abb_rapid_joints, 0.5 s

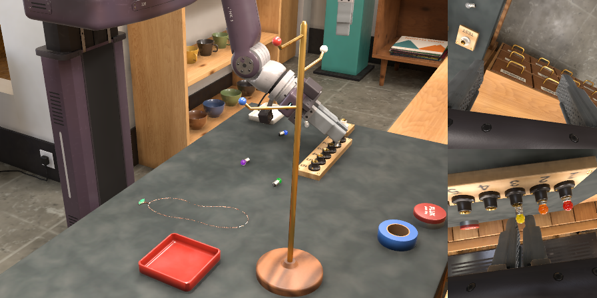R joints -9 56 39 72 0 -43 0, 622 -104 56, 82 12 -56, -15 99 0, 10. L joints -5 40 12 82 1 46 20, 528 150 202, 0 -1 -100, -28 96 -1, 94. Torso joints 775. Camera 945 -1073 526, -46 76 -45, 86 51 -1
T_ROB_R: MoveAbsJ [-8.6,56.0,39.0,72.0,0.0,-43.1,0.2], vmax, fine, tool0;
T_ROB_R: g_MoveTo 9.8;
T_ROB_L: MoveAbsJ [-4.5,39.7,12.4,82.0,0.8,45.6,20.0], vmax, fine, tool0;
T_ROB_L: g_MoveTo 94.0;
Set_torso [775.0];

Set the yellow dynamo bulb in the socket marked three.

T_ROB_R: MoveAbsJ [-8.6,53.5,40.4,74.6,0.0,-44.6,0.2], vmax, fine, tool0;
T_ROB_R: g_MoveTo 8.0;
